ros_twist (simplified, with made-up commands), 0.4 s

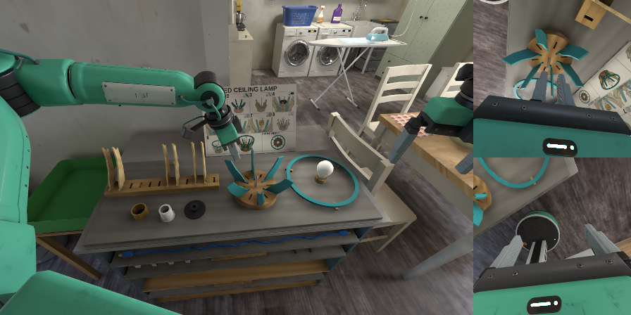R 498 -280 338, 0 0 -100, 0 -100 0, 110. L 561 133 218, 14 -25 -96, 85 52 -1, 17. Base. Head 14 42. Camera 136 20 603, 72 18 -67, 24 -97 0

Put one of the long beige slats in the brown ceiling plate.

right_twist: {linear: {x: 0.001, y: 0.001, z: 0.000}, angular: {x: 0.00, y: 0.00, z: 0.00}}
right_gripper: {position: 0.110}
left_twist: {linear: {x: 0.080, y: 0.142, z: 0.000}, angular: {x: -0.02, y: -0.01, z: -1.80}}
left_gripper: {position: 0.017}
cmd_vel: {linear: {x: 0.000, y: 0.000}, angular: {z: 0.000}}
head: {pan: 0.00, tilt: 0.00}
